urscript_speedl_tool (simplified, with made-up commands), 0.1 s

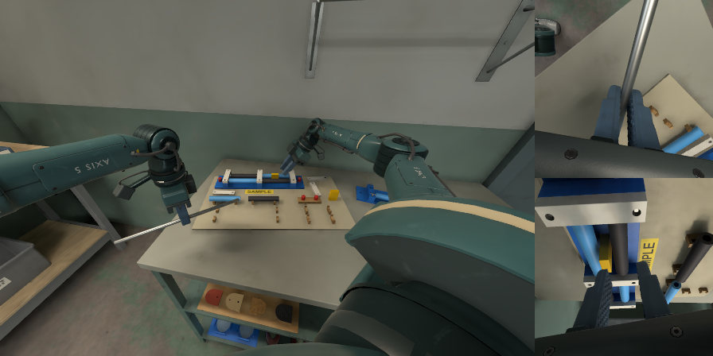R 70 392 632, -55 83 0, 15 10 -98, 27. L -214 346 321, -1 100 0, -51 0 86, 9. Base. Head -40 35. Camera 1286, 0 57 82, 100 0 0

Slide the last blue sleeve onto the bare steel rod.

right: speedl(in_tool([0.000, 0.000, 0.000, 0.00, 0.00, 0.00]), a=5)
right: rq_move(192)
left: speedl(in_tool([0.000, 0.000, 0.000, 0.00, 0.00, 0.00]), a=5)
left: rq_move(255)
set_base([0.000, 0.000, 0.00])
set_head([0.00, 0.00])
